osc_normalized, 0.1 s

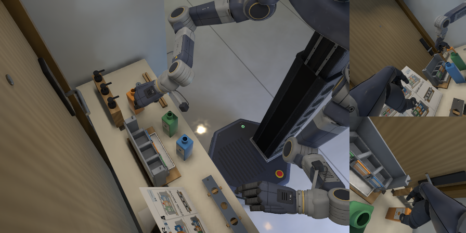R 538 -213 161, 1 -41 -91, 100 -2 2, 24, tips 15 20 125, 15 74 125, 6 44 74, -10 40 66, -21 39 59. L 438 264 254, 44 -37 -82, -63 53 -57, 26, tips 15 -19 124, 15 -75 125, 6 -43 74, -10 -41 66, -21 -39 60. Base. Camera 707 345 1058, -23 -44 -87, -87 49 -1

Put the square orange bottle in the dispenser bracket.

[0.008, -0.098, 0.020, -0.080, 0.006, 0.006, 0.50, 0.000, 0.000, 0.000, 0.000, 0.000, 0.000, 0.000, 0.000, 0.000, 0.000, 0.000, 0.000, 0.000, 0.000, 0.000, 0.000, 0.000, 0.000, 0.000, 0.000, 0.000, 0.46, 0.000, 0.000, 0.000, 0.000, 0.000, 0.000, 0.000, 0.000, 0.000, 0.000, 0.000, 0.000, 0.000, 0.000, 0.000, 0.000, 0.000, 0.000]
